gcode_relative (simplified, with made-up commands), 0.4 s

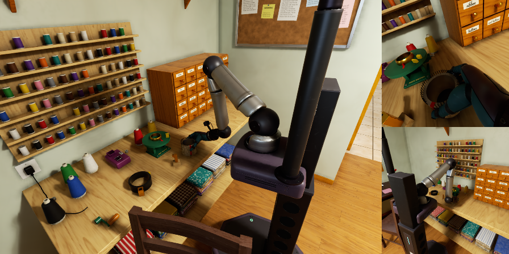R 476 -95 50, 56 58 -60, 72 -70 0, 84, tips 15 -5 125, 21 94 126, 4 94 125, -13 91 122, -28 90 109. Base. Camera -26 719 708, 44 -75 -49, -88 -47 -7

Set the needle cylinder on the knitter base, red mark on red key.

G91 G1 X2.1 Y0.4 Z22.8 A0.0 B0.1 C0.3 S68.2
M100 (ring) -0.2 1.7 -0.1
